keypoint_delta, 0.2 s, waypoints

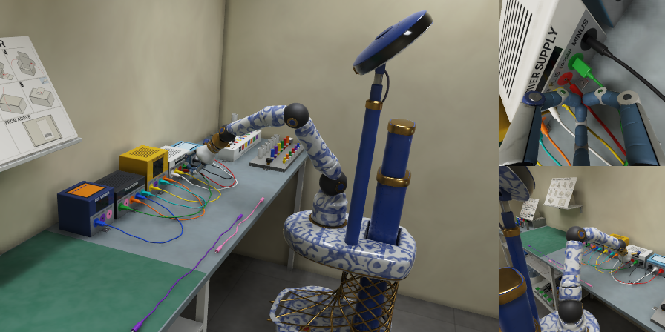R -201 728 1961, -61 77 17, 74 64 -21, 4, tips 0 -10 131, 9 5 133, -9 4 133. Base. Camera 1573, 3 33 94, 100 -8 0

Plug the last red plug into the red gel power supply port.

R506500499503502498497497500t500501500i495498497m505498497 B500500500
